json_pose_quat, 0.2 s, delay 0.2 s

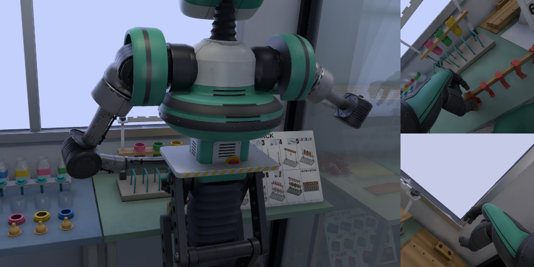R 510 -335 356, 40 7 -91, 90 16 41, 38, tips 15 20 124, 24 73 126, 7 73 125, -9 40 66, -21 39 60. L 258 26 63, 1 1 -100, -100 2 -1, 17, tips 15 -24 125, 15 -69 126, 6 -43 74, -10 -40 66, -22 -39 59. Base. Camera -945 391 724, 89 -33 -31, -32 -94 6
{"right": {"position": [0.510, -0.335, 0.356], "rotation": [0.133, 0.628, 0.750, 0.159], "gripper": 0.038, "thumb": [0.015, 0.020, 0.124], "index": [0.024, 0.073, 0.126], "middle": [0.007, 0.073, 0.125], "ring": [-0.009, 0.040, 0.066], "little": [-0.021, 0.039, 0.060]}, "left": {"position": [0.258, 0.026, 0.063], "rotation": [0.007, -0.700, 0.714, 0.001], "gripper": 0.017, "thumb": [0.015, -0.024, 0.125], "index": [0.015, -0.069, 0.126], "middle": [0.006, -0.043, 0.074], "ring": [-0.010, -0.040, 0.066], "little": [-0.022, -0.039, 0.059]}, "base": [0.000, 0.000, 0.000]}

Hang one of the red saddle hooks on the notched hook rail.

{"right": {"middle": [0.007, 0.074, 0.125], "ring": [-0.010, 0.040, 0.066]}, "left": {"position": [0.258, 0.026, 0.059], "index": [0.015, -0.070, 0.126], "middle": [0.006, -0.043, 0.073], "little": [-0.021, -0.039, 0.060]}}
